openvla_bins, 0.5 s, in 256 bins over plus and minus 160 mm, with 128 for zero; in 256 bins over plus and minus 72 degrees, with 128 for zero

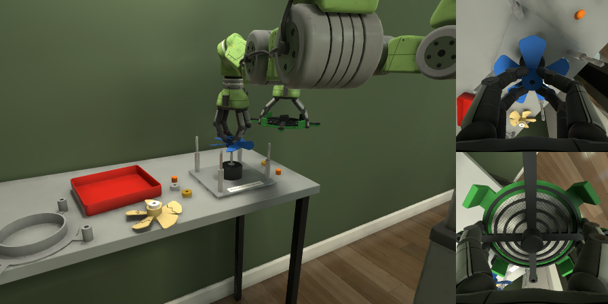R 201 -104 1042, -2 95 32, 97 10 -24, 126, tips 18 -81 142, 18 81 142, -18 82 142, -18 -81 141. L 12 -45 891, -2 95 32, 86 18 -48, 11, tips 18 14 145, 18 -13 145, -18 -13 145, -18 13 146. Base. Camera 1205, 2 -95 -32

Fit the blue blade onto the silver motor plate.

128 128 128 128 128 128 255 128 128 128 128 128 128 128 128 128 128 128 128 128 137 131 128 128 128 0 128 128 128 128 128 128 128 128 128 128 128 128 128 128 128
